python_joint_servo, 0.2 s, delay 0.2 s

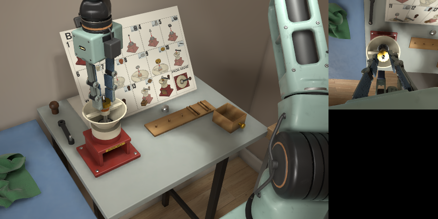R joints -145 -49 -99 99 -49 78 35, 490 140 199, 0 0 -100, 34 -94 0, 32. Torso joints 425. Base. Camera -117 405 679, 63 -47 -62, -57 -82 5
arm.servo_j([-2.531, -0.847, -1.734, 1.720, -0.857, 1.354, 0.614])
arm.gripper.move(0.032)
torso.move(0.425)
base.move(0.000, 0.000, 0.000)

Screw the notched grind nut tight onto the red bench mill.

arm.servo_j([-2.591, -0.694, -1.918, 1.724, -0.696, 1.240, 1.419])
arm.gripper.move(0.023)
